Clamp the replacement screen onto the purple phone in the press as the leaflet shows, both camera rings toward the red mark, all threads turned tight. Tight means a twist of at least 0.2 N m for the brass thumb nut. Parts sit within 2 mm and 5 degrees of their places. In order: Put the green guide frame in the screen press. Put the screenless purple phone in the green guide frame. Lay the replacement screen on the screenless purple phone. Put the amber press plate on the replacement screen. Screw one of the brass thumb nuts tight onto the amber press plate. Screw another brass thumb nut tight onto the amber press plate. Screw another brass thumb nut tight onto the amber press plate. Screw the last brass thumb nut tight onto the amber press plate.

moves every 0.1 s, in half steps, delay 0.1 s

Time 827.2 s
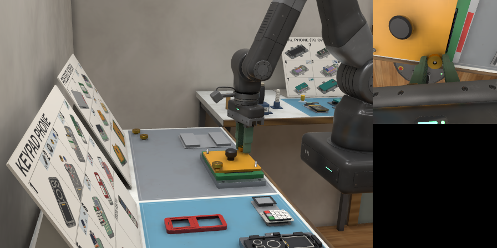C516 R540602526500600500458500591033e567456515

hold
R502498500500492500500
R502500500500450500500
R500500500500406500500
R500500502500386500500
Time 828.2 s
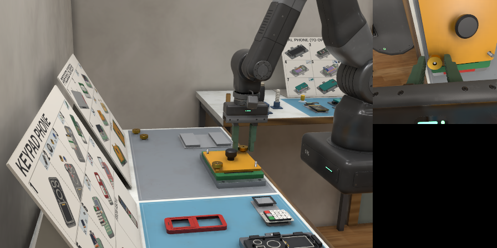C516 R540603526500600500406500465033e567456515

R502498500500382500500
R502498500500382500500
R500500500500382500500
R500500500500382500500
R502500500502382500500
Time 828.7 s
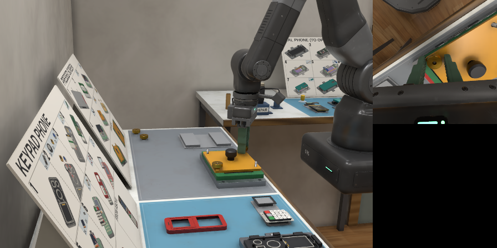C516 R540603525500600500491500400033e567456515

R502498500502382500500
R502498500500382500500
R500500500500382500500
R500500500500382500500
R502500500500382500500
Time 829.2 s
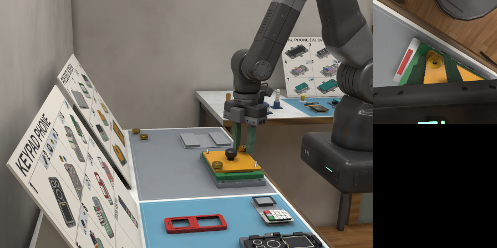C516 R540603525500600500586500449033e567456515

R502498500500382500500
R502498500500382500500
R500500500500382500500
R500500500500382500500
R502500500500382500500
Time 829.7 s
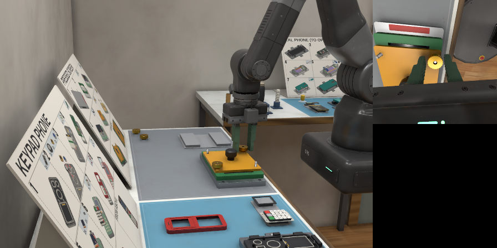C516 R540603525501600500584500555033e567456515

R502498500500382502500
R502498500500382502500
R502500500500392500484
R502500500500432500500
R500500500500476500500
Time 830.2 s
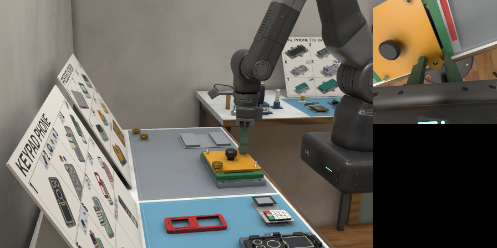C516 R540603525500600500503500600033e567456515

hold
hold
hold
R500498500500508500490
R500500500500550500500
R500500500500596500500
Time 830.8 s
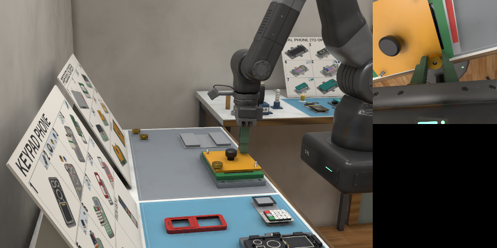C516 R540602526500600500508500600025e567456515

R500500500500614500500
R500500498500618500500
R500500500500618500500
R500500500500618500500
R500500500500618500500
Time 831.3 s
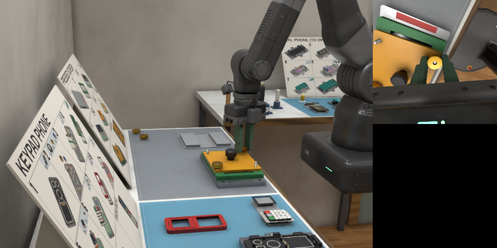C516 R540603526500600500592500539025e567456515

R500500500500618500500
R500500500500618500500
R500500500500618500500
R500500500500618500500
R500500500500618500500
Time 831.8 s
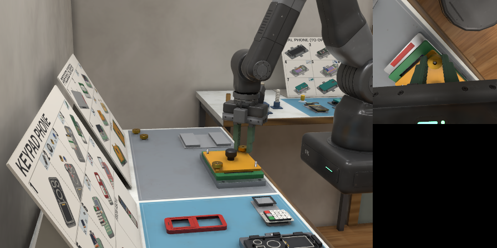C516 R540603526500600500575500434025e567456515

R500500498500618500500
R500500498500618500500
R500500500500618500500
R500500500500618500500
R500500500500618500500
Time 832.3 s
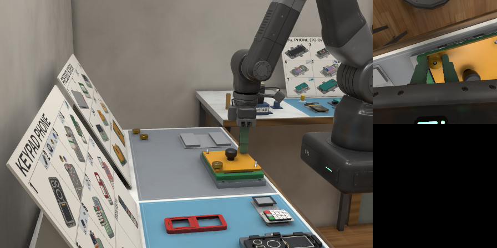C516 R540603526500600500474500404025e567456515

R500500498500618500500
R500500498500618500500
R500500498500618500500
R500500498500618500500
R500500498500618500500
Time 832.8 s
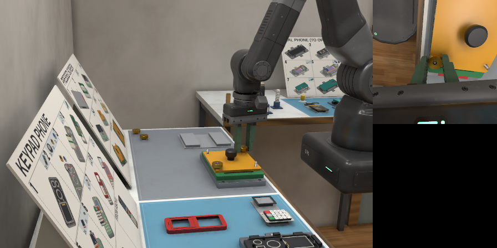C516 R540603526500600500402500482025e567456515

R500500498500618500500
R500500498500618500500
R500500498500618502500
R500500498500610502500
R500500498500570500500
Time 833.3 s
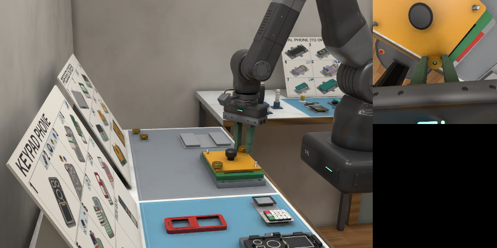C516 R540603526500600500440500580025e567456515

hold
hold
hold
R500500498500500502510
R500500498500500502508
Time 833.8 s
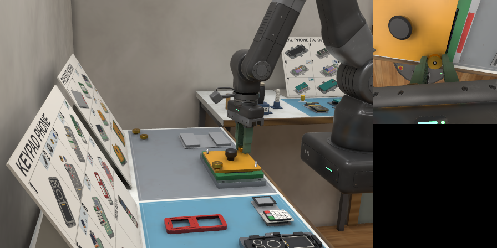C516 R540603526500600500458500591025e567456515

hold
R500500498500498500500
hold
hold
R502498502500474500500
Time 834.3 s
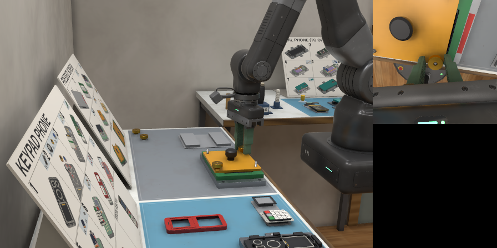C516 R540603525500600500458500591033e567456514

R502498502500432500500
R502500500500402500500
R502500500500392500500
R502500500500390500500
R502498500500392500500
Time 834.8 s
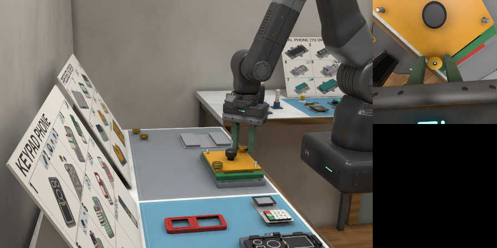C516 R540603526500600500404500527033e567456515

R500498500500392500500
R500500500500392500500
R502500500500392500500
R502500500500390500500
R502498500500390500500
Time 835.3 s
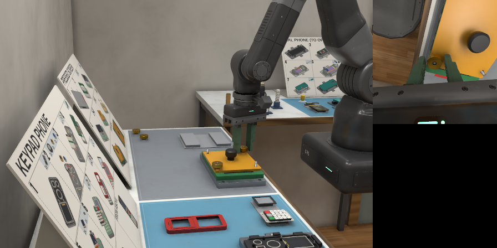C516 R540603526500600500427500431033e567456515

R500500500500392500500
R500500500500392500500
R502500500500392500500
R502498500500416500484
R502498500500460500500
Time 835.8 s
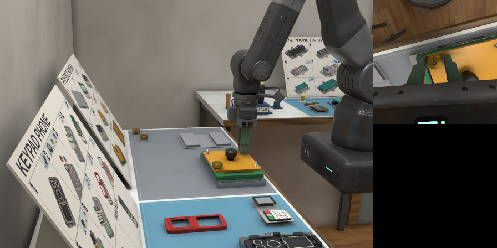C516 R540603526500600500515500401033e567456515

hold
hold
hold
hold
R502500500500524500490
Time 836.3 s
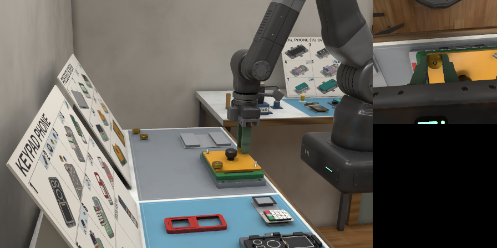C516 R540603526500600500519500402025e567456515

R502500500500568500490
R502500500500598500500
R502500498500608500500
R502500498500608500500
R502500498500608500500
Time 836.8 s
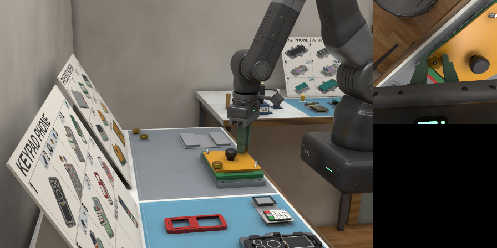C516 R540603526500600500438500421025e567456515

R500500498500610500500
R500500498500610500500
R500500498500608500500
R500500498500608500500
R500500498500610500500
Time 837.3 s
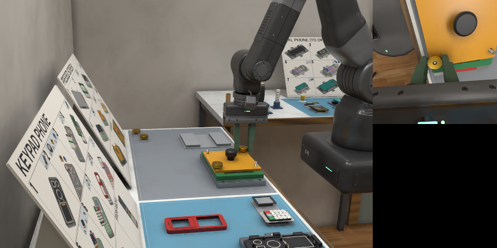C516 R540603526500600500401500512025e567456515

R500500498500610500500
R500500500500610500500
R502500500500610502500
R502498500500586502500
R502498500500542500500
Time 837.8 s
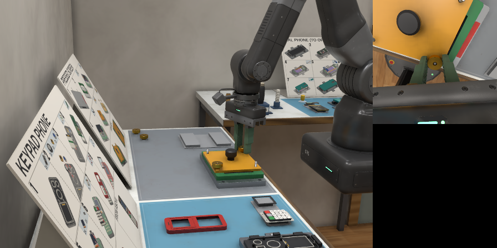C516 R540603526500600500453500588025e567456515

hold
hold
R502500500500502500513
hold
hold
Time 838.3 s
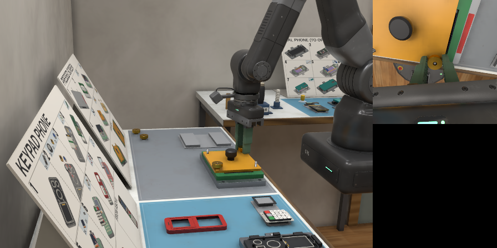C516 R540603526500600500457500591025e566456515

hold
hold
hold
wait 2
R502486500
R500470500500498500500
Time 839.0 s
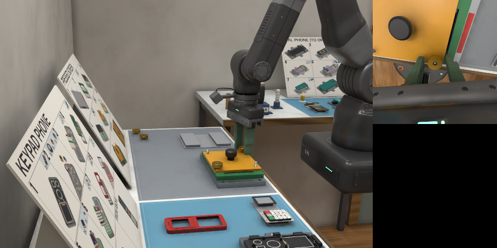C516 R540602526500600500458500591038e568456515

R491452507500492500500
R475440517500480500500
R448456535500456500500
R426480550500432500500
R417496557500414500500
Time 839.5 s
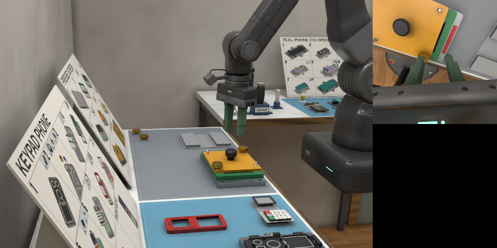C516 R529591533500600500431500572038e574452521

R417500555500406500500
R424500552502402500500
R428498550502402500500
R431498547500402502500
R433500547500400502500
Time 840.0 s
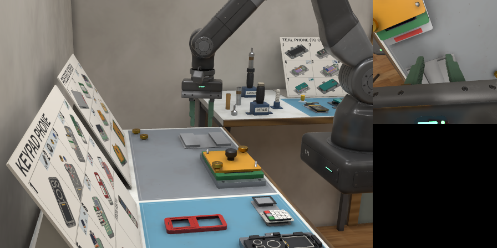C516 R508591547500600500401500490038e561459528

R433500547502400500500
R433498545502402500500
R431498545500402500500
R428498548500402500500
R424498552500402502500
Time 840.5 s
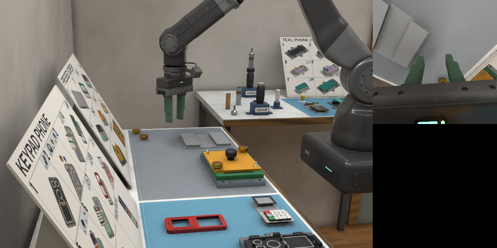C516 R488591560501600500450500414038e549467535

R421500555500404502500
R421510555502414502500
R426524550502430500500
R453546532502458500500
R482562512500482502500
